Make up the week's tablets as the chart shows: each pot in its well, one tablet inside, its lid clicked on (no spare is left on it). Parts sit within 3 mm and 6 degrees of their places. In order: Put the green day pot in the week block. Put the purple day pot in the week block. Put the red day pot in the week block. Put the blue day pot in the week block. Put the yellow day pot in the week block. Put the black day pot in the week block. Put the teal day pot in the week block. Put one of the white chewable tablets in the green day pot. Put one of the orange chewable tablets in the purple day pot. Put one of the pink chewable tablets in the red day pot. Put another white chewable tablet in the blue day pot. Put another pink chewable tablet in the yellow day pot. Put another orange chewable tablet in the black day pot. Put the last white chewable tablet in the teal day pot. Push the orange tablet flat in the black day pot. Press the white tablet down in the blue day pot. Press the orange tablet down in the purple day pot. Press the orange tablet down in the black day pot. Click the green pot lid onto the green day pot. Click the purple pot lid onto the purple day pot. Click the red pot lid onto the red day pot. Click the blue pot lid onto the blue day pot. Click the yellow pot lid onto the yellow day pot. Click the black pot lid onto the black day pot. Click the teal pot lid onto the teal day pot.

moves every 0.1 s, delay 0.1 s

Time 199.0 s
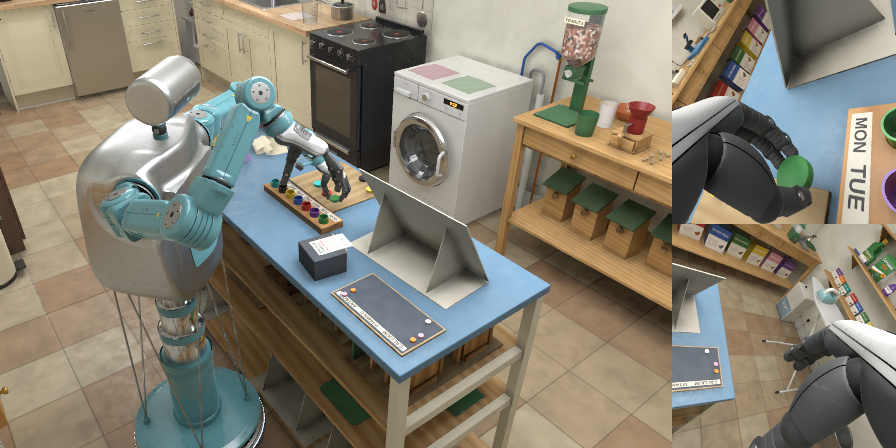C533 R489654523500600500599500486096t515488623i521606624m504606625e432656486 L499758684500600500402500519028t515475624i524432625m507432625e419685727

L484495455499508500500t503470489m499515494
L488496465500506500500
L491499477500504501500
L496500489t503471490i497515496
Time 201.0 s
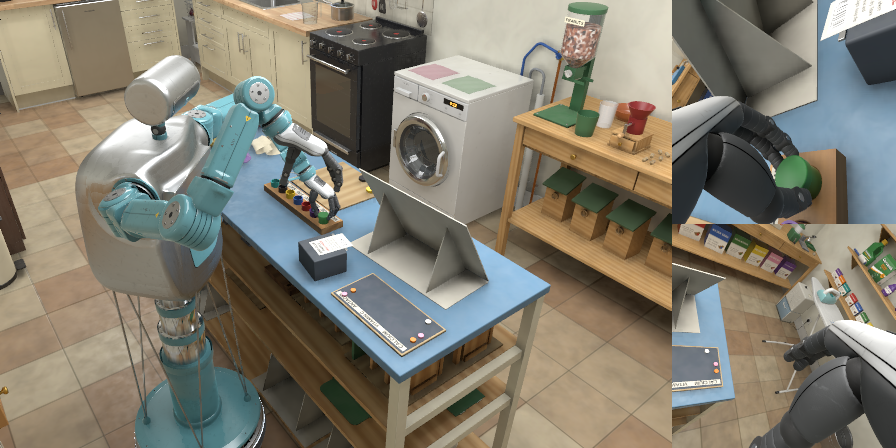C533 R488653523500600500599500486096t515488623i521606624m504606625e432656486 L491761662501600500405501531028t515476624i524432625m506432624e426686724

Li497517495
L499509501t503473491i498513496m500512496
L499505501t501491498i499504499m500504499
L499501501t500501500i500499500m500499500
L499500501t500501500i500499500m500499500
L499500501t500502500i500498500m500499500
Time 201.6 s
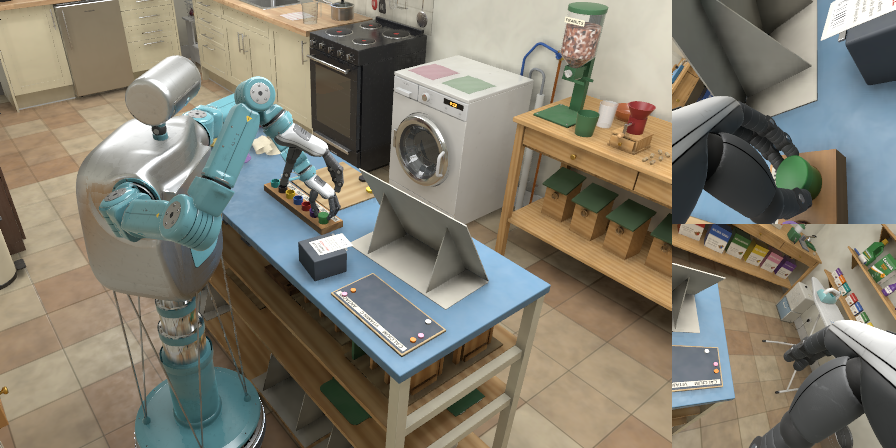C533 R489654523500600500599500486096t515488623i521606624m504606625e432656486 L491761662500600500405500531030t515477624i525431625m506431625e426686724

Lt500502500i500498500m500498500
Lt500506500i500495500m500494500
Lt500506500i500493500m500491500
L500498501i499495500m500494500
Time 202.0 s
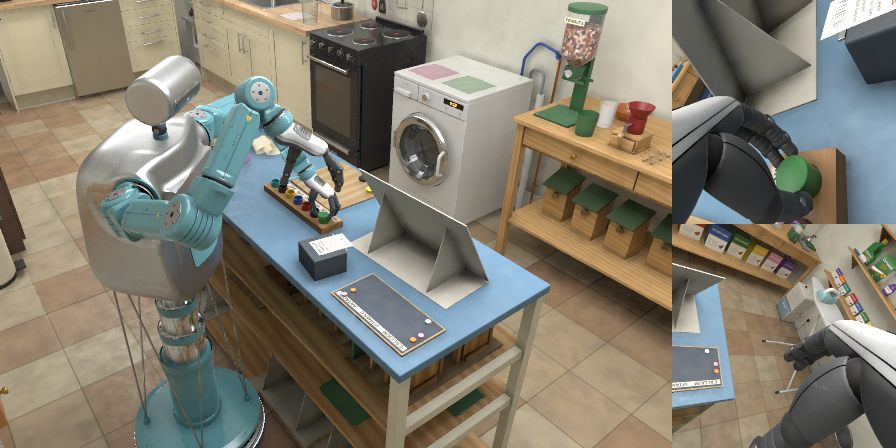C533 R489653523500600500599500486096t515488623i521606624m504606625e432656486 L490761662500600500405500531037t514480624i525428625m506428625e426686724

L501491503t501502500i499497500m500498500
L502484508500499500500t501500500
L503481521500495500500
L505481535500491500500
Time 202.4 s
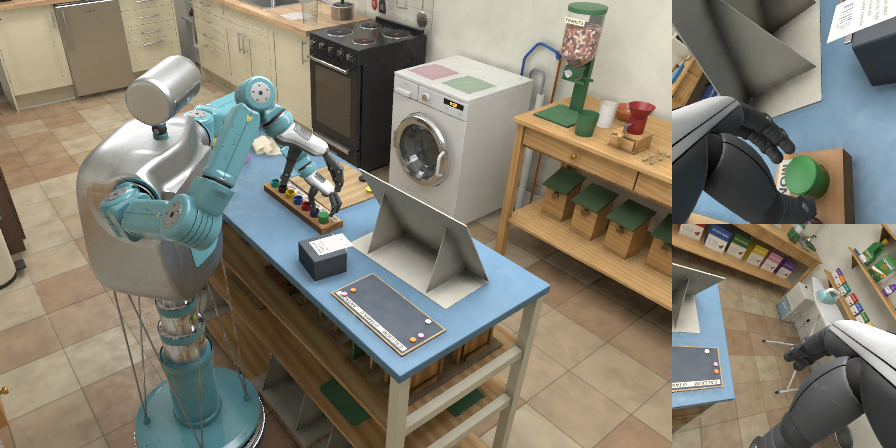C533 R489653523500600500599500486096t515488623i521606624m504606625e432656486 L491758664500600500405500530046t515484624i524423625m506422625e424685725

L506486545500489500500
L507492550500489500500
L506497551500488500500
L507499551500488500500
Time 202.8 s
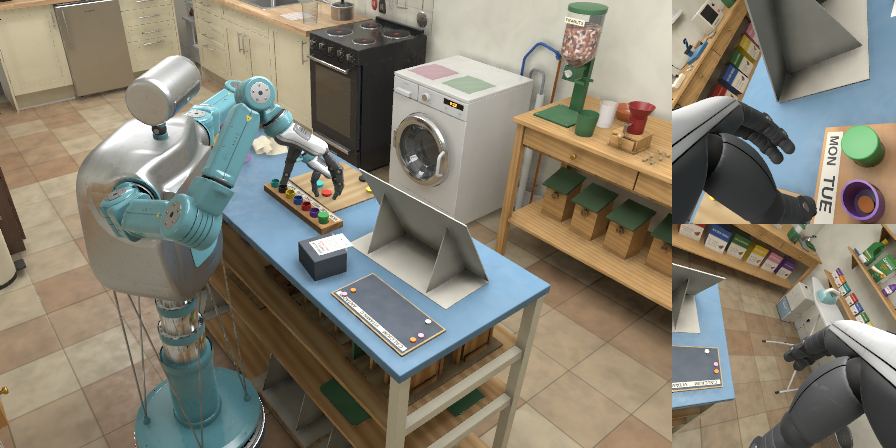C533 R489653523500600500599500486096t515488623i521606624m504606625e432656486 L493752682500600500401500516046t515484624i524423625m506422625e413683729

L507500552500488500500
L507500552501488500500
L507500552501487500500e491501500
L507500551501488500500e494502500
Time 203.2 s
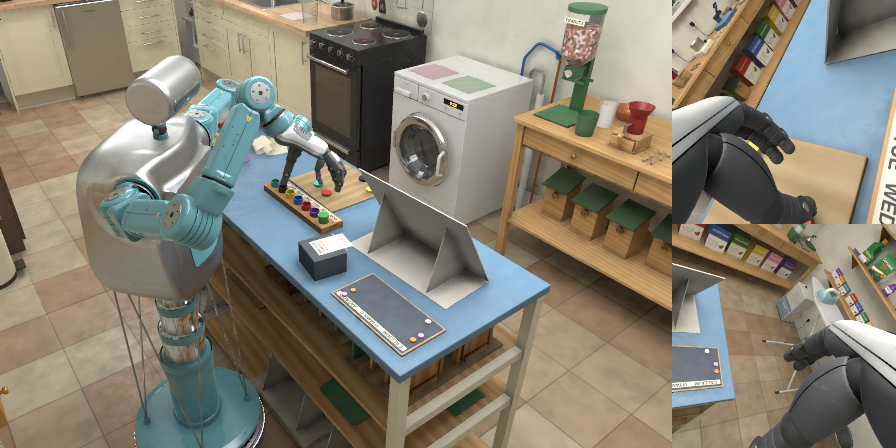C533 R489654523500600500599500486096t515488623i521606624m504606625e432656486 L495751704500600500400500498046t515484624i524423625m506423625e406682730

L507501551500488500500e497501499
L507501551500488499500e500500499
L507504551501488499500e506500499
L507509550501488500500e509501498
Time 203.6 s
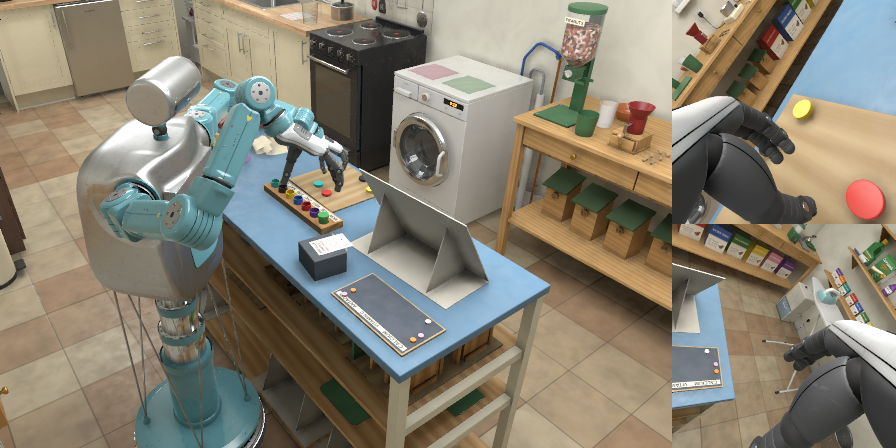C533 R489653523500600500599500486096t515488623i521606624m504606625e432656486 L498752726500600499402500480046t515484624i524423625m506423625e405683730

L506517544501489500500
L505524535501491500500
L503524522
L501519509500498500500
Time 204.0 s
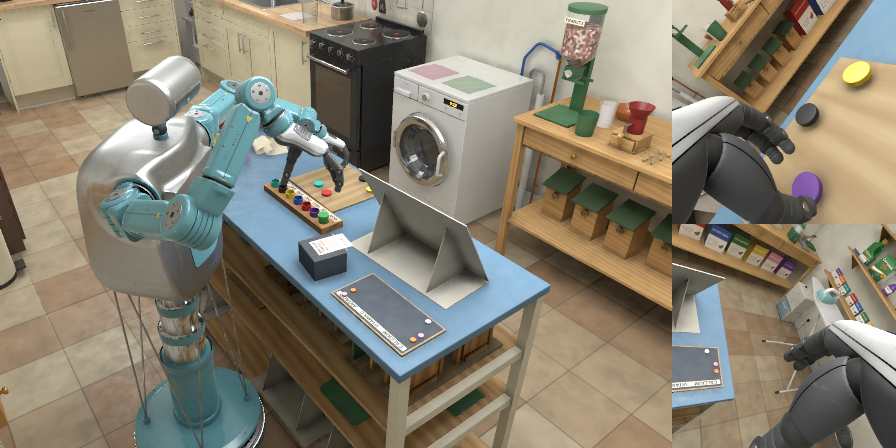C533 R489654523500600500599500486096t515488623i521606624m504606625e432656486 L500758745500600500406499465046t515484624i524423625m506423625e411684729

L500510502
L500503500
hold
hold
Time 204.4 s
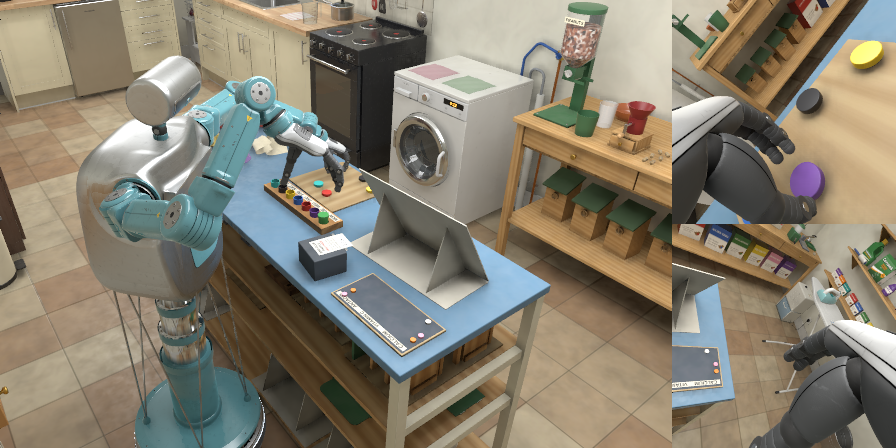C533 R489654523500600500599500486096t515488623i521606624m504606625e432656486 L501763747500600500407499463046t515484624i524423625m506423625e413684728

L500506500
L500511500
L500512500
L500510501t500497500i500502500m500502500
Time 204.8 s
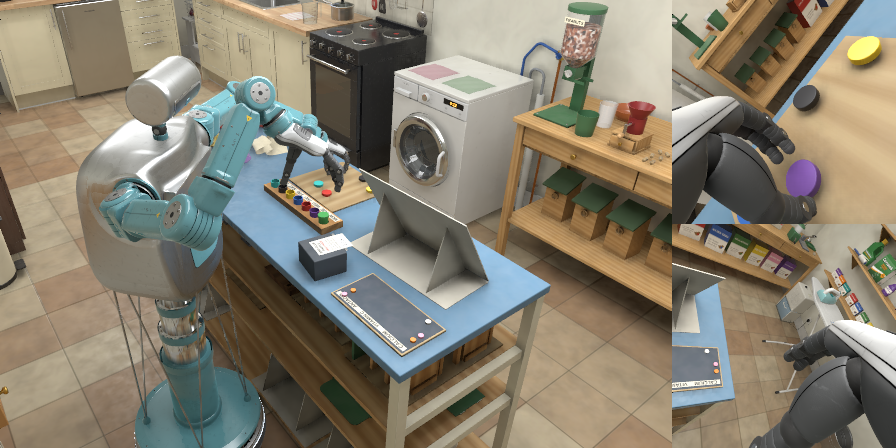C533 R489654523500600500599500486096t515488623i521606624m504606625e432656486 L501766747500600500407499463046t515484624i524423625m506423625e414685728

L500507500t500492500i500508500m500508500
L500504500t500488500i500512500m500511500
Lt500489500i500511500m500511500
Lt500497500i500501500m501500500
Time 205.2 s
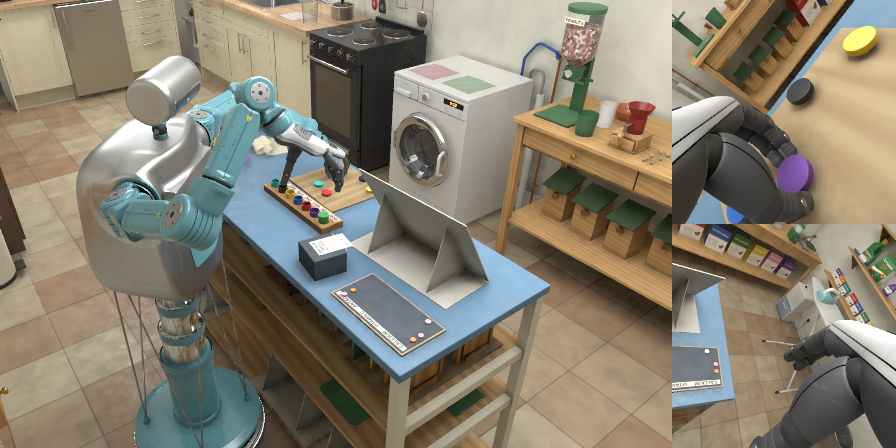C533 R489654523500600500599500486096t515488623i521606624m504606625e432656486 L500769748499600500407499463033t515477624i524430625m506429625e416685728

Lt501484496i499505498m500504498
L500501500t503471490i498512496m500510495
L500500499t504467487i498516495m499515494
L499494495500498499500i498517495m499515494
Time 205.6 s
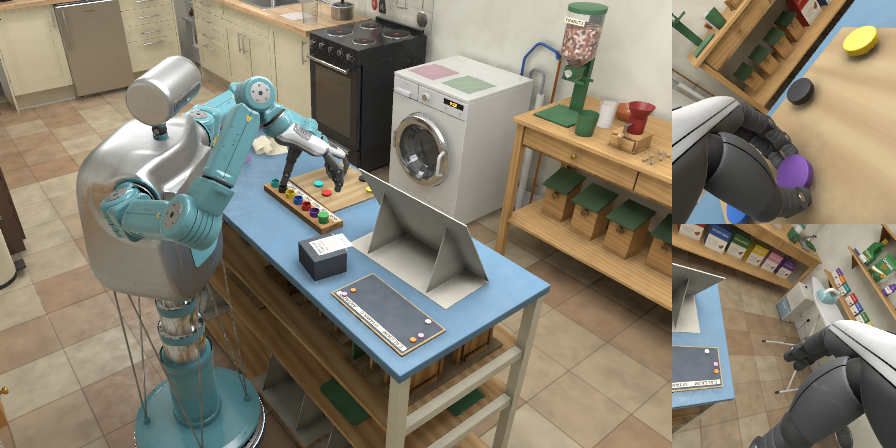C533 R489654523500600500599500486096t515488623i521606624m504606625e432656486 L500769748500600500407499463029t515474624i524430625m506430625e416685728

L497487488500496499500t504467487i497520494m499518493
L493484473500492500500
L489484460500488501500
L488486451500485500500
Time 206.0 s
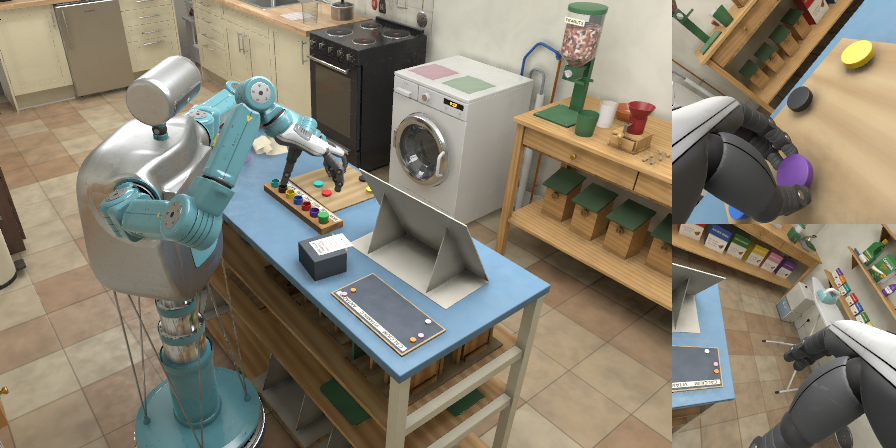C533 R489654523500600500599500486096t515488623i521606624m504606625e432656486 L499765742500600500410500457028t515474624i524431625m505431625e412684729

L488489447500484500500
L487492446500484500500t503468487m500516494
L487494446500483500500
L486495446500483501500t503469488i498518494
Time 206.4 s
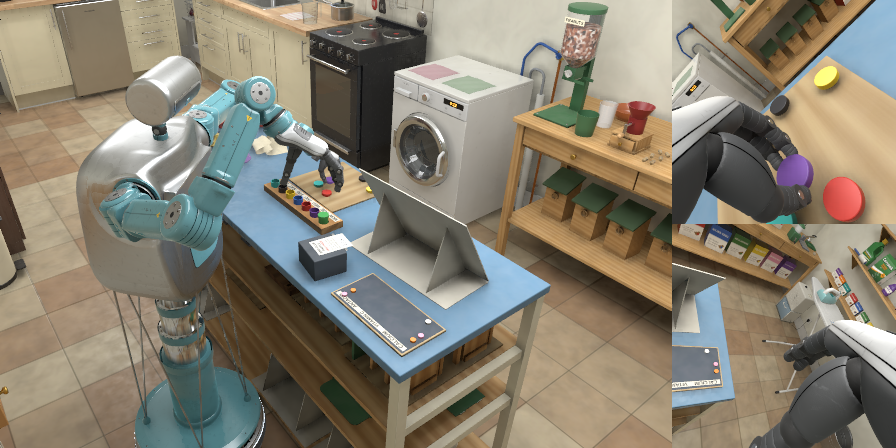C533 R489654523500600500599500486096t515488623i521606624m504606625e432656486 L494759720501600500422501438028t515474624i524431625m505431625e411684729

L486496445499483501500e534501491
L486497445499483501500
L486497446500484501500
L485499446500484502500
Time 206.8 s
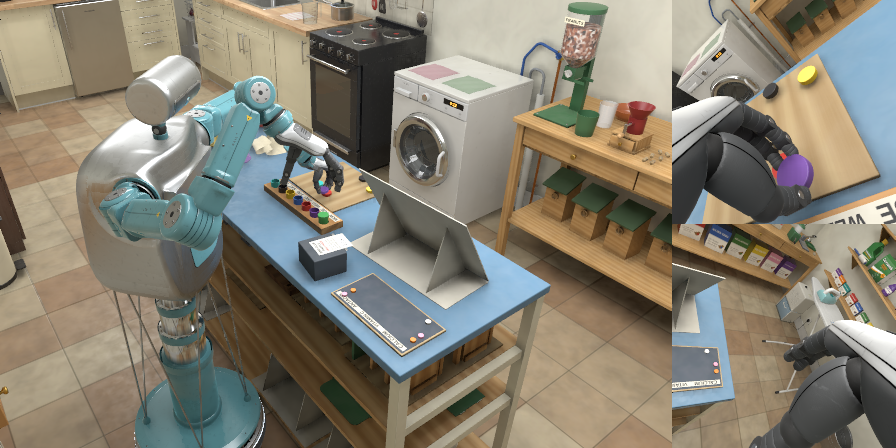C533 R489653523500600500599500486096t515488623i521606624m504606625e432656486 L489757697502600500440501420027t515474624i525431625m505432625e424684725

L487499450500485502500i497518495m500515494e547504472
L490500461500488501500e537504475
L493501474500492501500e525503481
L496502487t503470489
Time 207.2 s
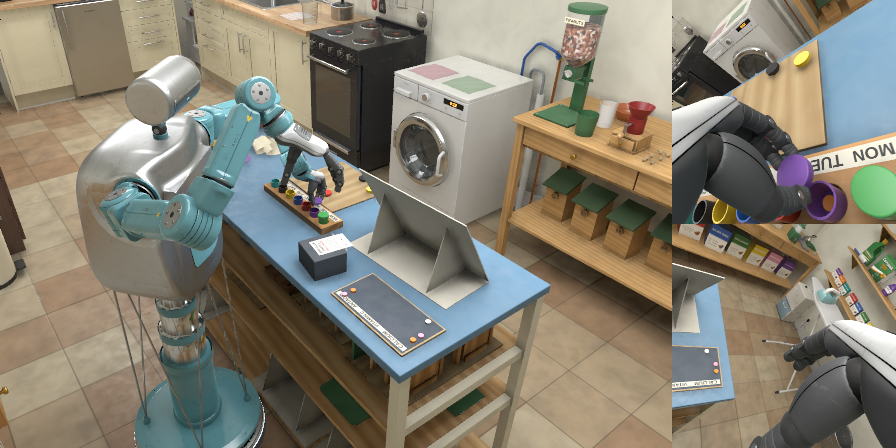C533 R489654523500600500599500486096t515488623i521606624m504606625e432656486 L483756676501600501458501409028t515474624i525431625m505431625e442686715

hold
hold
hold
L499503499498500500500
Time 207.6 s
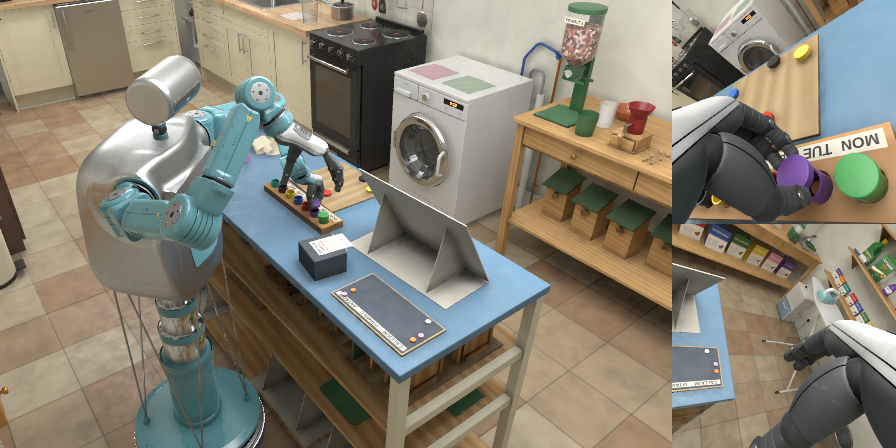C533 R489653523500600500599500486096t515488623i521606624m504606625e432656486 L482756673500600500460501408028t515474624i525431625m505431625e445687713

L498506498497500499500
L499508499t502471489i497517495m500514495
L499509500
L500509500
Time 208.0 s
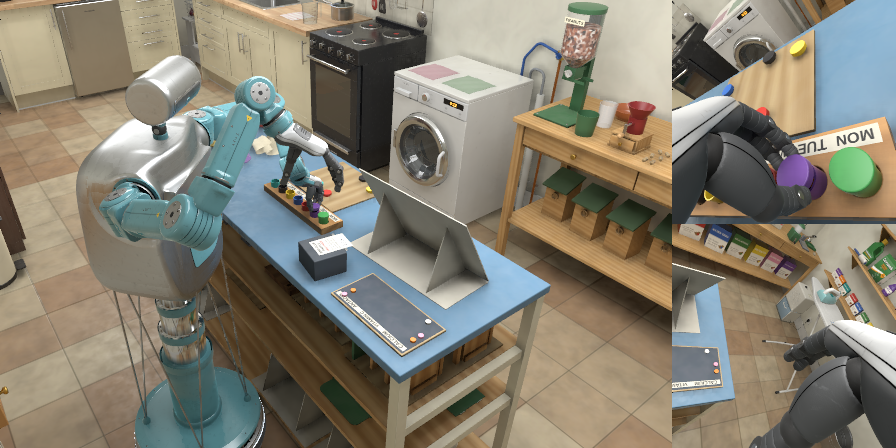C533 R489653523500600500599500486096t515488623i521606624m504606625e432656486 L482759673501600498460499408028t515474624i524431625m505431625e444688713

L500508500
L500508500
L500509500
L500510500t504469489i498518495m501515495
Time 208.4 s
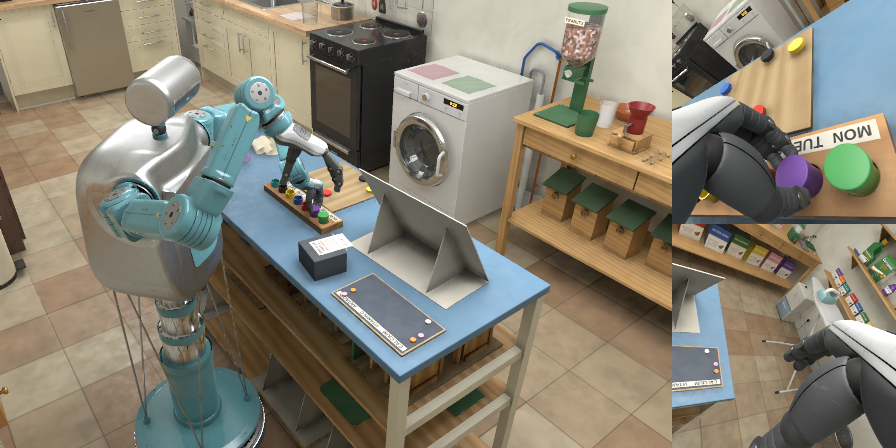C533 R489653523500600500599500486096t515488623i521606624m504606625e432656486 L482761673502600498461499408028t514474624i524431625m505431625e444689713

L499510500t504467487i497519494m500516494
L499509499499500501500t504466487i498518495
hold
hold
L499504500t503473491i497514496m500512496
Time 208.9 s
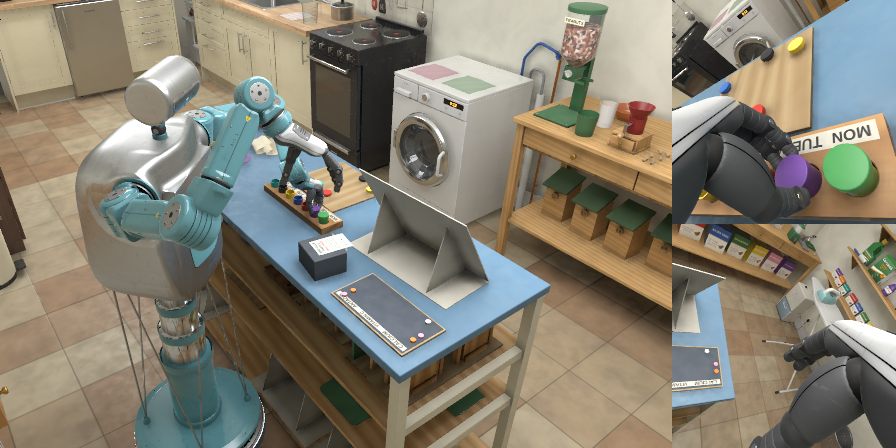C533 R489654523500600500599500486096t515488623i521606624m504606625e432656486 L482761673502600498461499408028t514474624i525431625m505432624e444689713

L499500500t501491498i499505499m500504499
L499500500t500501500i500499500m500499500
L499500499t500501500i500499500m500499500
L499500499500500500500t500501500i500498500m500498500
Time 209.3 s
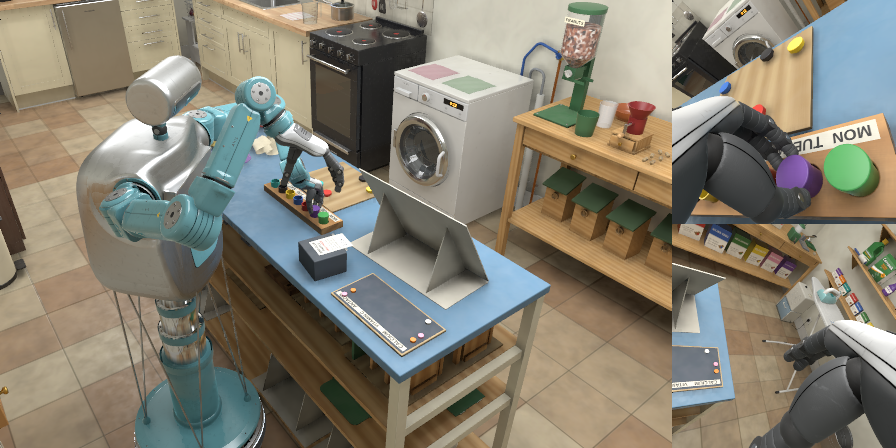C533 R489654523500600500599500486096t515488623i521606624m504606625e432656486 L482761673502600498461498408030t514476624i525430625m505431625e444689713

Lt500502500i500498500m500498500
Lt500506500i500495500m500495500
L500499500t500508500i499492500m501492500
L501491503501501501500t501506500i499495500m501494500
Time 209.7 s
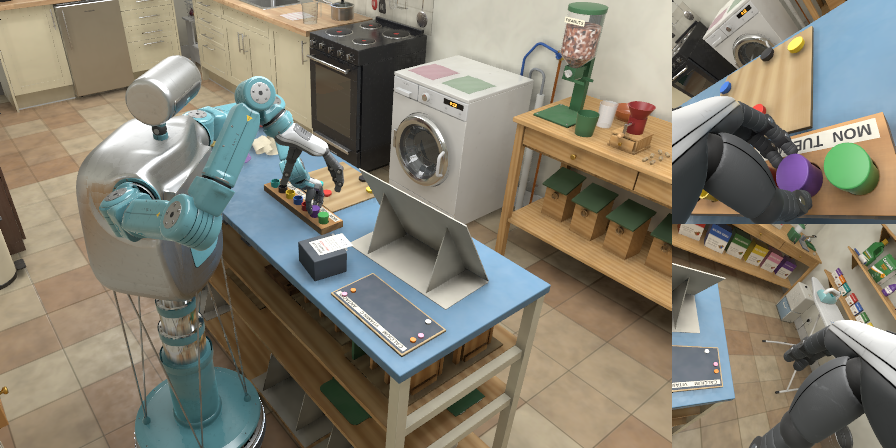C533 R489653523500600500599500486096t515488623i521606624m504606625e432656486 L482761673502600498461498408036t514478624i525427626m505427625e444689713

L503482508502503501500t501503500i499498500m501498500
L506479523502508501500t501500500i500501500
L510480537501514500500
L511487546500517500500
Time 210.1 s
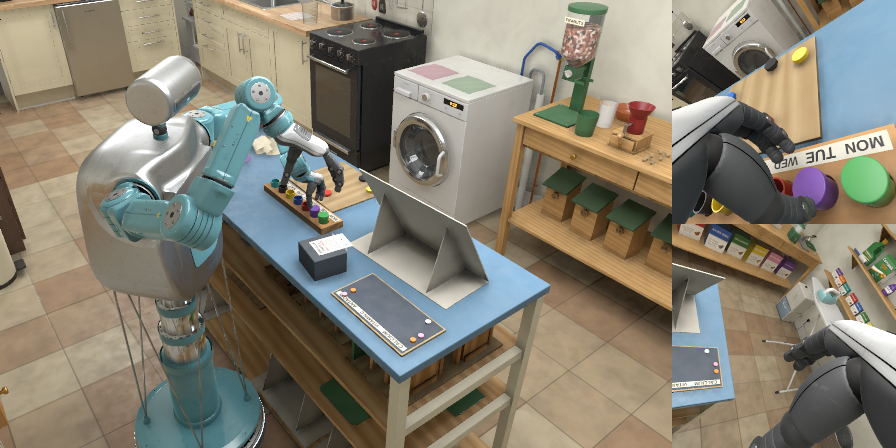C533 R489654523500600500599500486096t515488623i521606624m504606625e432656486 L483755677500600500455500410047t515484624i524422626m506422625e440686716

L512494549500518500500
L512500550501518500500
L512506549501518500500
L511516545500516499500
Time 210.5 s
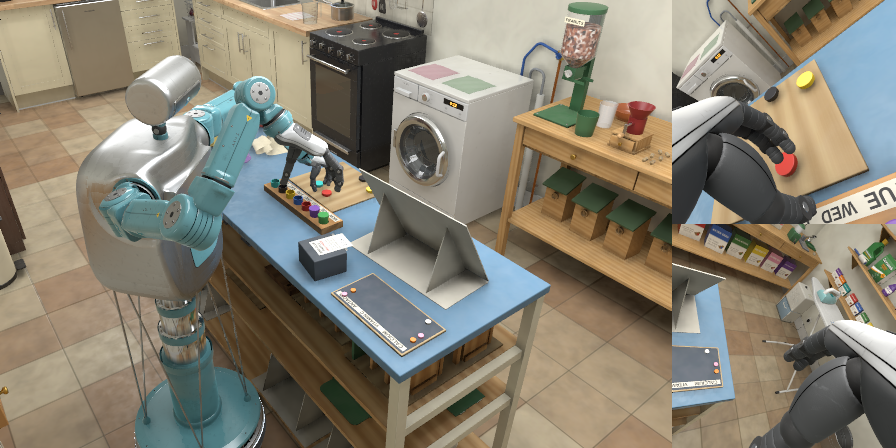C533 R489653523500600500599500486096t515488623i521606624m504606625e432656486 L488752697499600500434500425046t515484624i524423626m506422625e420684727

L510525538500514499500
L506526524500509500500
L502521510500504500500
L501512502
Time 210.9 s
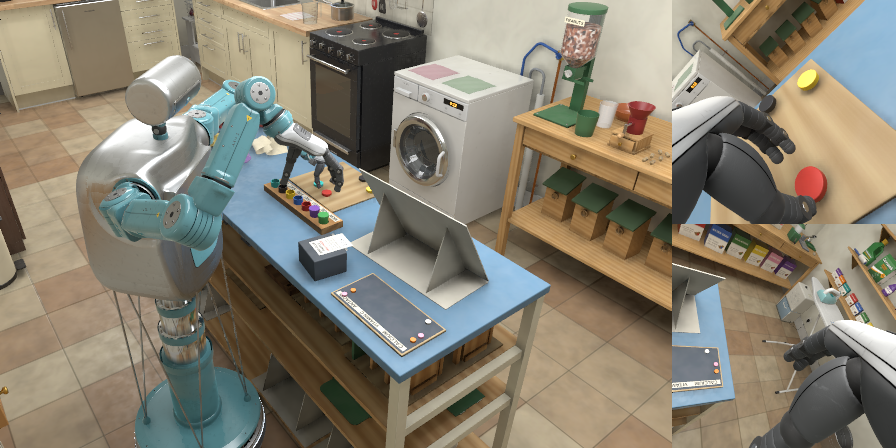C533 R489653523500600500599500486096t515488623i521606624m504606625e432656486 L492760713499600500421500439046t515483624i524423626m506422625e411684729

hold
hold
hold
L499506500
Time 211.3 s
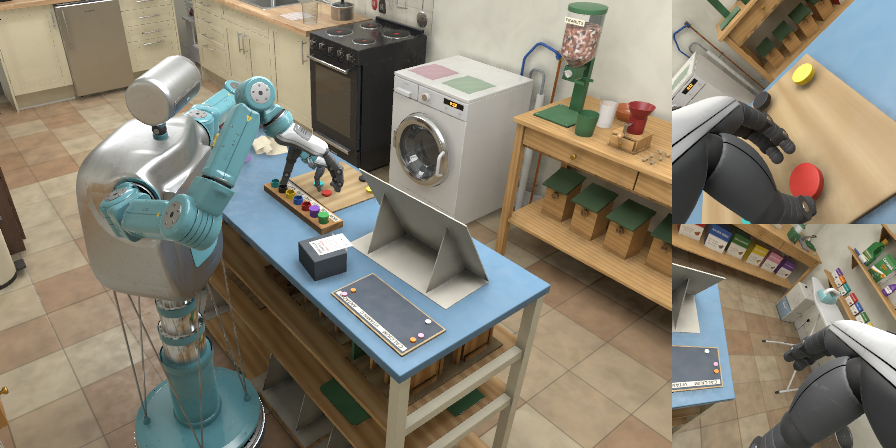C533 R489653523500600500599500486096t515488623i521606624m504606625e432656486 L492763714500600500420500440046t515483624i524423626m506422625e412684729

L499512501
L500513501
L500511500t500498500i500503500m500502500
L500507500t500492500i500509500m500508500
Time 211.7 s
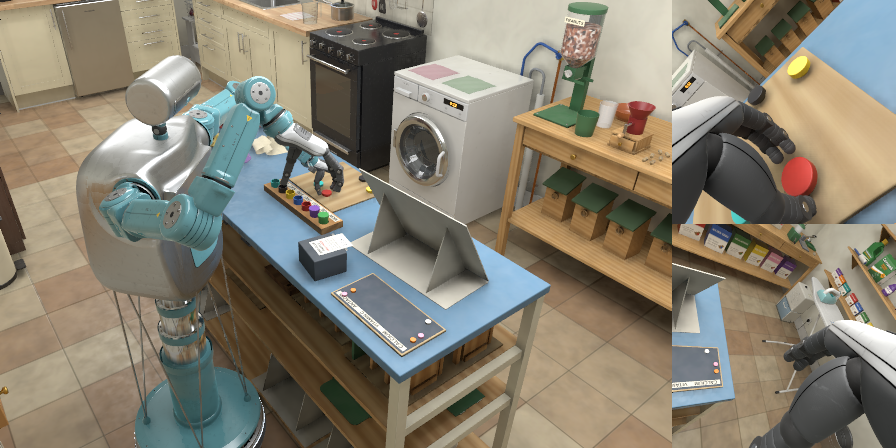C533 R489654523500600500599500486096t515488623i521606624m504606625e432656486 L492767714500600500420500440046t515483624i524423626m506422625e413685728

L500504500t500488500i500513500m500511500
L500502500t500489500i500508500m500511500
Lt500502500i500501499m500504500
Lt501489497i498507498m500504498
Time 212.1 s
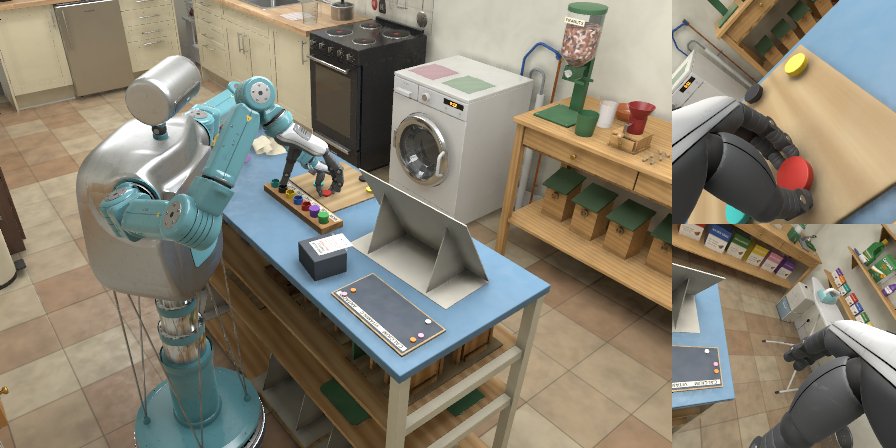C533 R489653523500600500599500486096t515488623i521606624m504606625e432656486 L492769714500600500420500440031t515478625i525431626m506431626e414685728

Lt503474492i498514496m500510496
Lt503471491i498514496m500510496
Lt502475492
L499497499500499500500t502474492i498514496m499511496
L498491497500498500500t503474492i498515496
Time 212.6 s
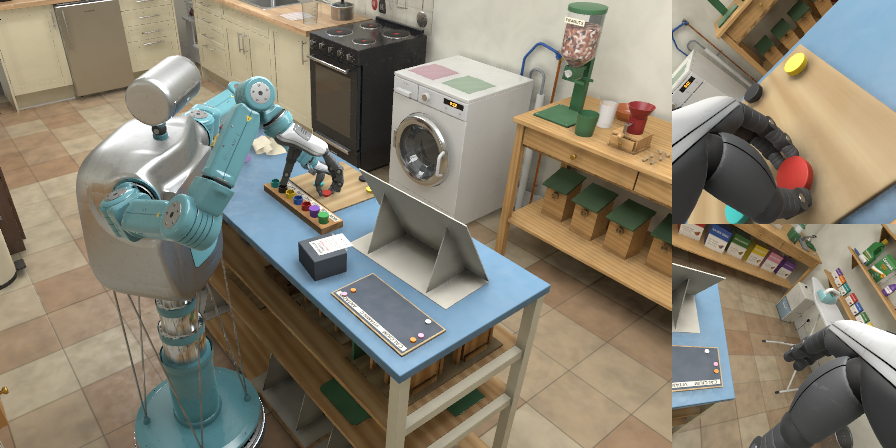C533 R489654523500600500599500486096t515488623i521606624m504606625e432656486 L492769714500600500420500440028t515476624i524432625m507432625e414685728

L496484492500495500500t503473492m499512496
L491481484500489500500
L488483478500485500500t503472491
L487488476500484500500t504470489i497517495m500514495
